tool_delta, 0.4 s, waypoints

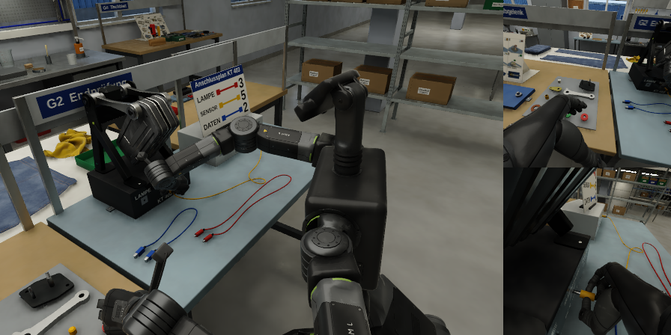R -303 711 1051, -37 88 28, 61 0 79, 2, tips 17 34 106, 18 57 108, 6 45 63, -10 43 56, -22 42 51. L -226 586 474, 9 76 64, 99 0 -14, 96, tips 15 12 123, 21 -106 124, 4 -106 125, -13 -107 122, -28 -104 102. Base. Camera 757, 0 50 87, 100 0 0

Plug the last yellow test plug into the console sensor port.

R517499506500500500498t503520488i504480487m500500500r500500500l500500500 L500501500t500500500i500500500m500500500 B500500500
